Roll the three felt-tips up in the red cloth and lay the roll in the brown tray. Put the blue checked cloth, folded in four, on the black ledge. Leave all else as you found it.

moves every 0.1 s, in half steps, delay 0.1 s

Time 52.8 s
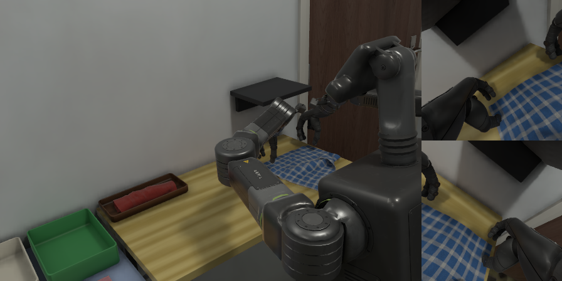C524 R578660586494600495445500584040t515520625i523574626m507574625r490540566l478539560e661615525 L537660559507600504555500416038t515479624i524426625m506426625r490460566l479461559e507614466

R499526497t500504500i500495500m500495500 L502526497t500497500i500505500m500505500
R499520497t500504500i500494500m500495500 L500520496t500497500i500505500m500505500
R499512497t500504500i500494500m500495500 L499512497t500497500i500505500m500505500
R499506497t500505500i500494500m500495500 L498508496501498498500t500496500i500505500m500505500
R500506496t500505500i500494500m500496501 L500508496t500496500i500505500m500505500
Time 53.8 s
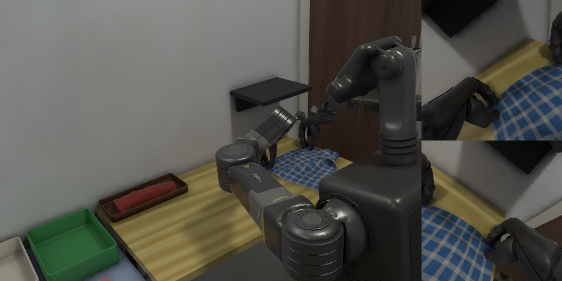C524 R578666586492600495445500584010t516533625i523556626m507559625r490540566l478539560e661618525 L537666559508600505555500416013t515470624i524442626m506441625r490460566l479461559e507618466

Rt499506499i500493499m500495500 Lt500495500i500506500m500504501
Rt500505500i500494499m500496501 Lt500495500i500506500m500504501
Rt500504500m500496501 Lt500494500i500506499m500504501
Rt500505500m500496501 Lt500494500i500506499m500504501
R501504494t500503499m500495500 L500506496t500494500m500504501
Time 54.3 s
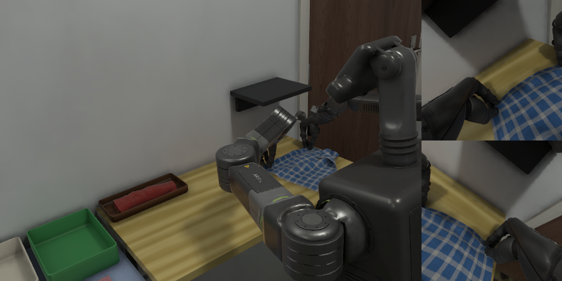C524 R578666586492600495445500584000t515537625i524550626m507552625r490540566l478539560e661618525 L537666559508600505555500416000t515464625i524450626m506449625r490460566l479461559e507618466

R505494492t500508498i499496499m500498499l501500499 L504496490t500496499i499502500m500501500
R510482485t501513496i498493498m499496498r500500498l501500497 L507484485t500489497i498505498m500504498r500500499
R514468478t501518494i497491496m499495496r500500497 L512470477t501485495i497507497m500506497r500500497l500500498
R516460470r500500497l501500497 L516462470t501483494i497509496m499507496l501500497
R521460466r500500497l501500497 L520460465i497508497r500500497e490474496
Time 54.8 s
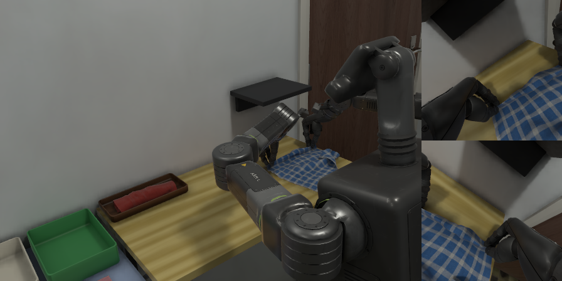C524 R580662583493600495445501584000t514538625i524548625m506551625r490540564l479539557e663617524 L539662556508600505555500417000t516462625i524451625m507450626r490460564l479461558e505616466

R521464466m499494497r500500497 L520464465r500500497l501499497
R521468471r500500497l500500498 L517468468
R518474476r500500497l500500498 L513476475m500506497r500500497l500500498
R510484485l500500498 L508484484r500500497l500500498
Rr500501498l500501498 Ll500500498
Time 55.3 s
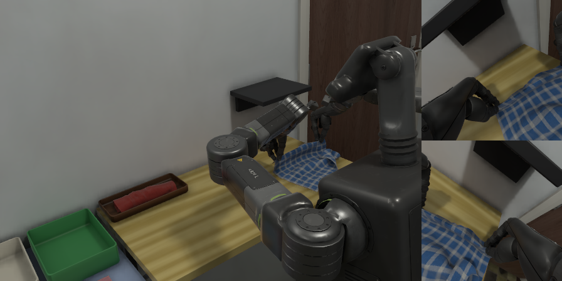C524 R585654576493600495445500584000t514538625i524547624m506551625r490540559l479539554e670615519 L544654549508600505555500417000t516461625i524451625m506451625r491460560l479460554e502611464

Rr500501498 Lr499499498l500499498
Rl500501499
R500494496r499501499l500501499 L500496496r500499499l500499499
R504476486e505488496 L505478484r500499499l500499499
R507454474500498500500r500501499l500501499 L510456473
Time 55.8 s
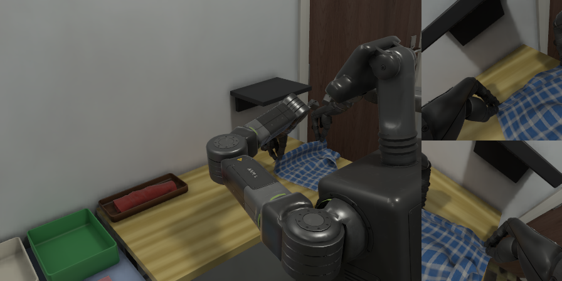C524 R585653575493600495445501584000t514538625i524547624m506551625r490541557l478541552e671614519 L544654548508600505555499417000t516461625i524451625m506451625r490459557l478459552e502611464

R513432461r500502499 L516432460502498501500r500499499e495446492
R514418455500496500500 L518418452r500499499e496428488
R511404464 L514404462501498498500e502414482
R505398477499498502500 L510400476r499499499e512422484
R500396488e491484506 L502398489e522422483
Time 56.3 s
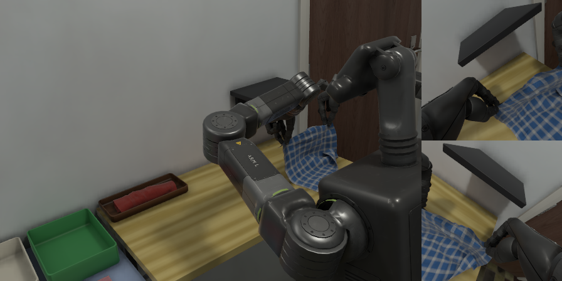C524 R588633566492600495443500582000t513538625i524546624m506551625r490543556l478542551e674610517 L548633539508599506556501417000t516461625i524452625m506451625r490458556l478458551e500596461

R498396496i498495498e473468514 L499398497e530432486
R497398501e467460515 L497396501e534434483
R497398501 L498400499e537438483
R498418499 L497416498e534454488
R498440499 L499440497
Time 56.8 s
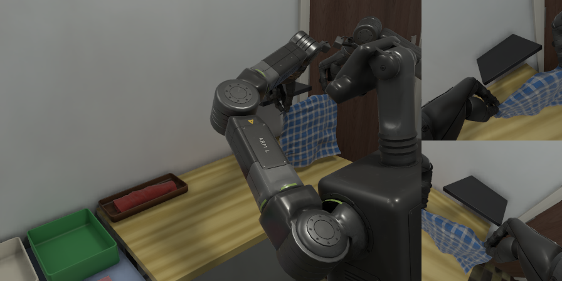C524 R588607566492599494443500582000t514539625i524546624m506551625r490543556l478542551e667601520 L548607539508600506556500417000t516461625i524452625m506451625r490457556l478458551e507577456

R498470499 L498470499
R498488499 L498490499
hold
hold
hold
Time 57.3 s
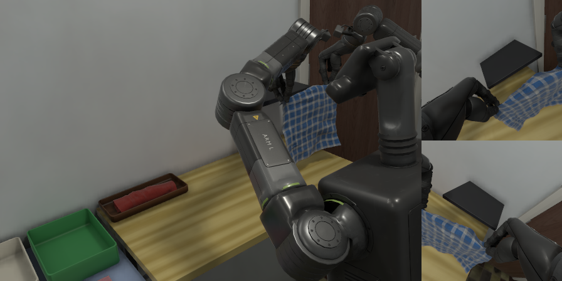C524 R588601567492599494443500582000t514539625i524546624m506551625r490543556l478542551e663598521 L548602539508600505556500417000t516461625i524452625m506451625r490457556l478458551e510574455

hold
L498498496
L496498495
hold
hold
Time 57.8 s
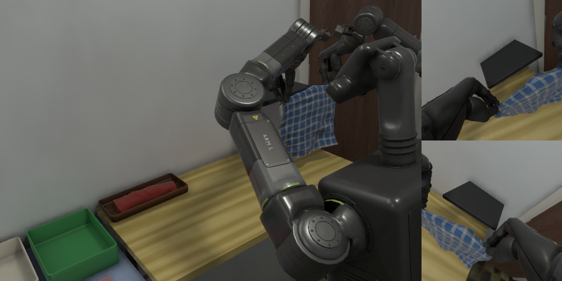C524 R588601567492599494443500582000t514539625i524546624m506551625r490543556l478542551e664598521 L548601539508599506556500417000t516461625i524451625m506451625r490457556l478458551e510574455

hold
hold
hold
hold
hold
